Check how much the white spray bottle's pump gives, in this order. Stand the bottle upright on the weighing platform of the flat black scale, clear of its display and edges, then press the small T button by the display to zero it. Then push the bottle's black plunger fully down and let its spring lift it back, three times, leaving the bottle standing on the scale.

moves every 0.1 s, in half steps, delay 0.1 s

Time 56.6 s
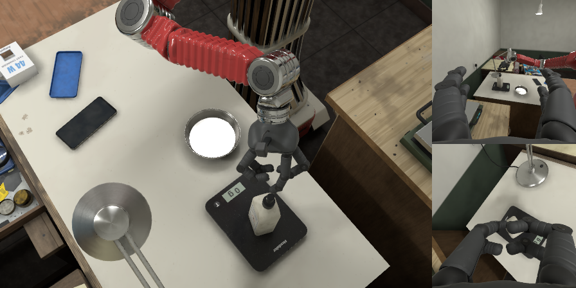C565 R523700323506578438407526524000t500500647i518512608m482511609r482489608e457677407 L630631437428507430430500572126t518574647i518426647m482426647r482574647e670686534

R492458577e467488515
R491466581
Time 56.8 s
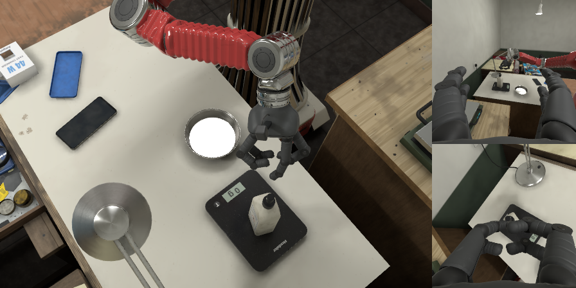C565 R523695329506578438407527524000t501500647i518512608m482511609r482489608e454675408 L630631437428507430430500572126t518574647i518426647m482426647r482574647e670686534

R491472575
R495476564
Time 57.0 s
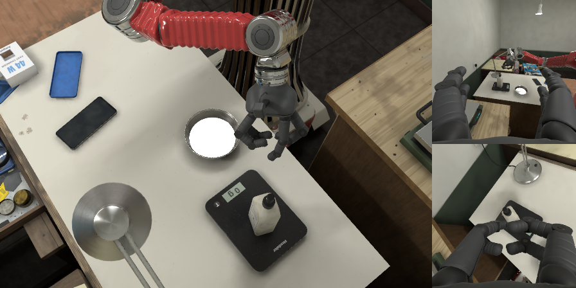C565 R522691338506578437407527524000t501500647i518512608m482511609r482489608e450674410 L630631437428507431430500572126t518574647i518426647m482426647r482574647e670686534

R496482547
R496488530
